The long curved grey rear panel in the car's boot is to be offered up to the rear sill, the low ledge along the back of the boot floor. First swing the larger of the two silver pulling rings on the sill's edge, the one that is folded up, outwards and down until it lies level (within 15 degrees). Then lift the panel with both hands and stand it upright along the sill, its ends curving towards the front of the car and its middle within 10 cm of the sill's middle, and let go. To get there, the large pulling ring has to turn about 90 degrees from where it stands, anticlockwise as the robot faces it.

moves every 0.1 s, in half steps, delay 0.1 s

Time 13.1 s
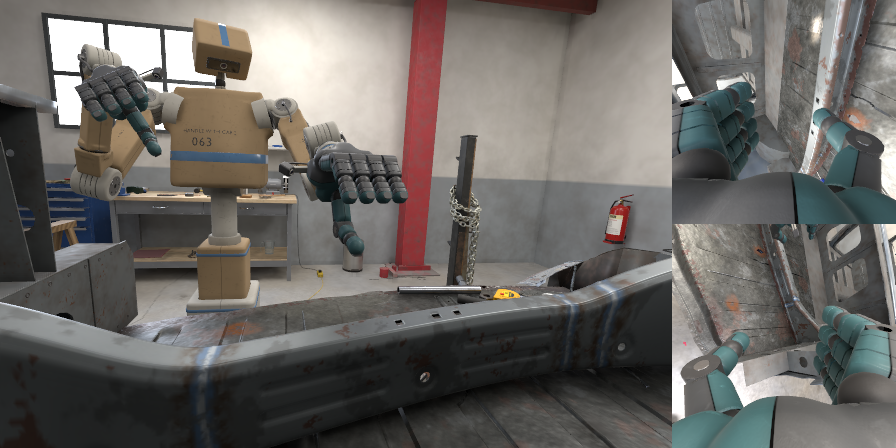C511 R391481431560561449496438422103t500434680i543563683m514563683r486563683l457563683e325515486 L512518376531551420481586547087t500558680i543445683m514445683r486445683l457445683e484510509

hold
L505498507
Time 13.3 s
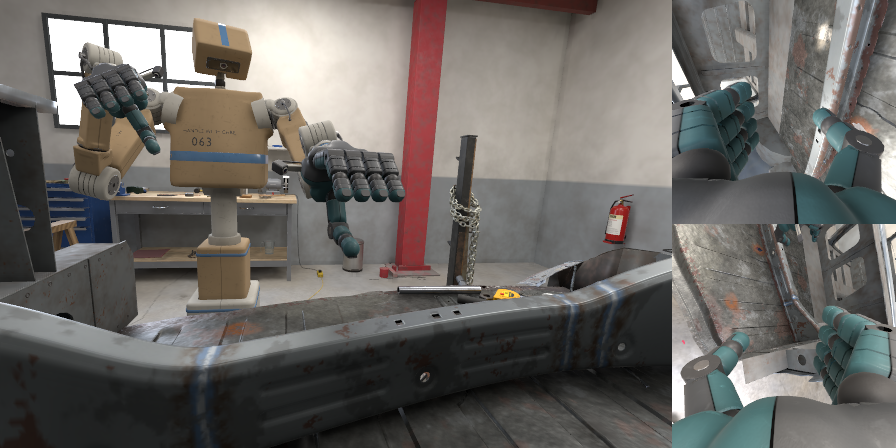C511 R390480431560561448496438422103t500434680i543563683m514563683r486563683l457563683e325514485 L511518374530550419480586546087t500558680i543445683m514445683r486445683l457445683e484509508

hold
L500498503499500499500
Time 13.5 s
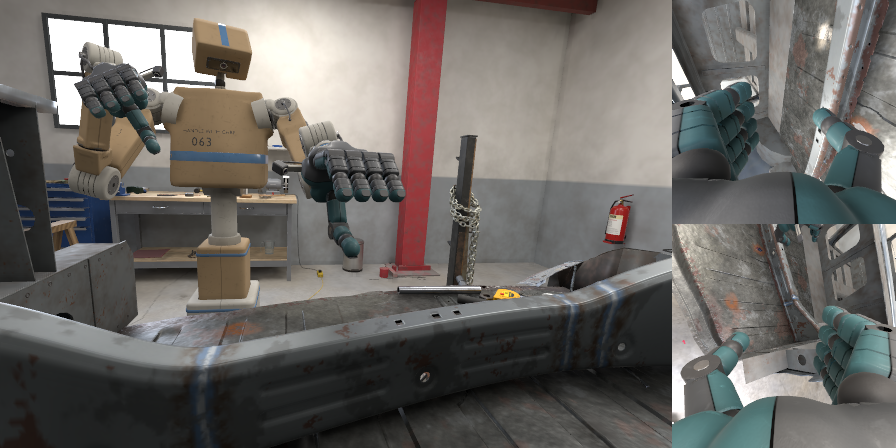C511 R390480431560561448496438422103t500434680i543563683m514563683r486563683l457563683e325514485 L512518374530550419480587546087t500558680i543445683m514445683r486445683l457445683e484509508

L500498503
R494496503
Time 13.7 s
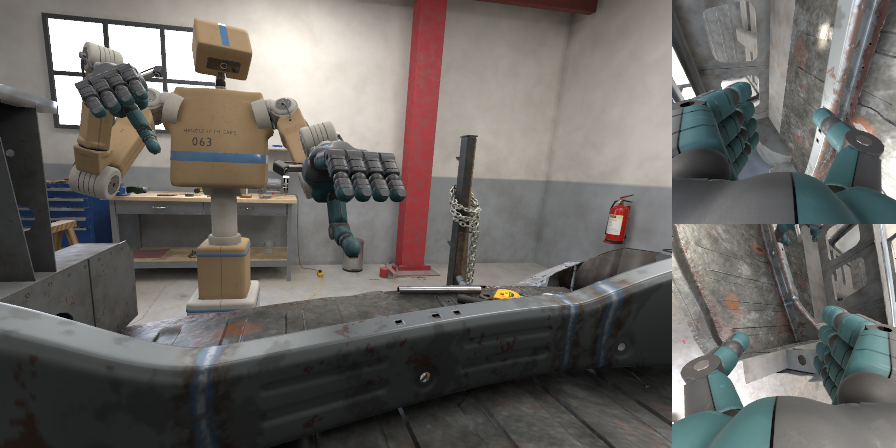C511 R390480431560561448496438422103t500434680i543563683m514563683r486563683l457563683e325514485 L512518374530550419481587546087t500558680i543445683m514445683r486445683l457445683e484510509

hold
R496494504
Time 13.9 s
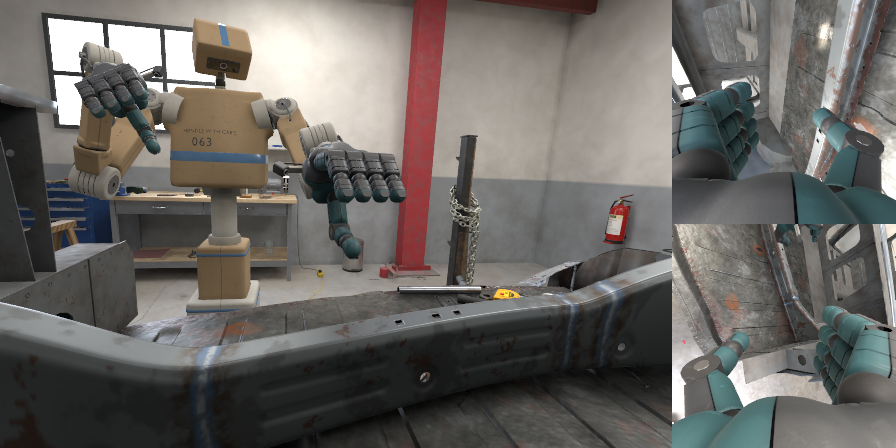C511 R390480431560561448496438422103t500434680i543563683m514563683r486563683l457563683e324514485 L512518374531550419481587546087t500558680i543445683m514445683r486445683l457445683e484510509

hold
hold
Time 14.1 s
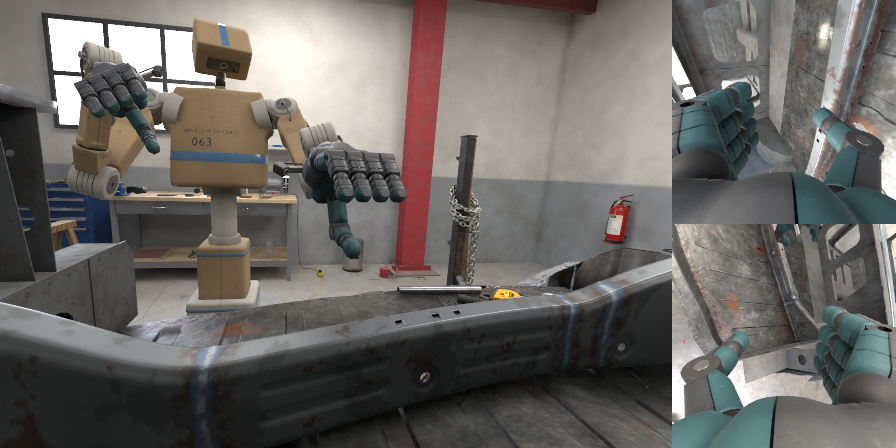C511 R390480431560561448496438422103t500434680i543563683m514563683r486563683l457563683e324514485 L512518374531549419481587546087t500558680i543445683m514445683r486445683l457445683e484510509

hold
R497500503 L497498503
R497510503e503514500 L497508503e495506490
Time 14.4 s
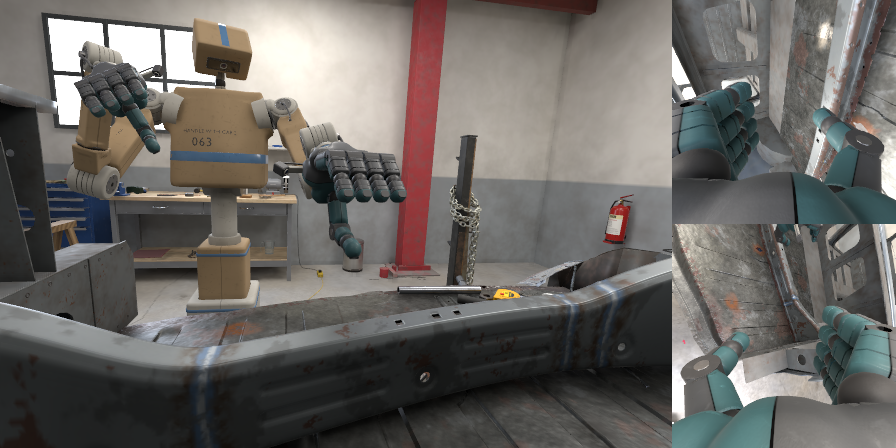C511 R390480431560561448496438422103t500434680i543563683m514563683r486563683l457563683e324514485 L512518374531550419481587546087t500558680i543445683m514445683r486445683l457445683e484510509

R497524503e503528497 L497522503e495520490
R497536503e501538499 L497536503e495532490
